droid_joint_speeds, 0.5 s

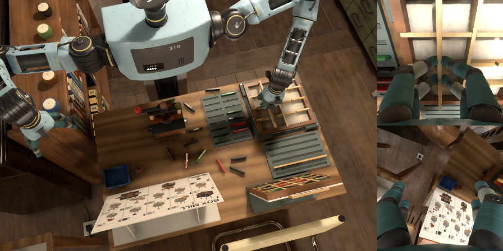R joints 97 102 -65 129 -70 115 91, 285 -394 353, 0 0 -100, -50 87 0, 112, tips 19 -66 131, 19 66 131, -19 66 131, -19 -66 131. L joints 47 111 -94 135 65 -49 -57, 216 400 46, 0 0 -100, 2 100 0, 0, tips 19 7 130, 19 -9 131, -19 -8 131, -19 8 130. Torso joints 749. Base. Camera 686 -37 1232, -35 6 -93, 23 97 -2

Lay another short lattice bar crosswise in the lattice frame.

[0.00, 0.00, 0.00, 0.00, 0.00, 0.00, 0.00, 0.00, 0.000, 0.000, 0.000, 0.000, 0.000, 0.000, 0.000, 0.000, 0.000, 0.000, 0.000, 0.000, -0.02, -0.06, -0.03, -0.06, -0.05, 0.04, 0.04, 1.00, 0.000, 0.003, 0.002, 0.000, 0.001, -0.003, 0.000, 0.000, 0.000, 0.000, 0.000, 0.000, 0.000, 0.000, 0.000, 0.000]
